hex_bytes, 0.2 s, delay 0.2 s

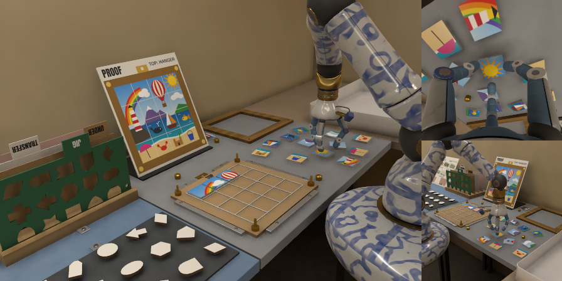R 333 464 1072, 0 100 0, -100 0 6, 48, tips 0 -33 146, 27 16 146, -28 16 146. Base. Camera 1321, -2 37 93, 100 6 0

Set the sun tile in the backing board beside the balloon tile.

8008018768008008009FA800800800800800800800800800800800800
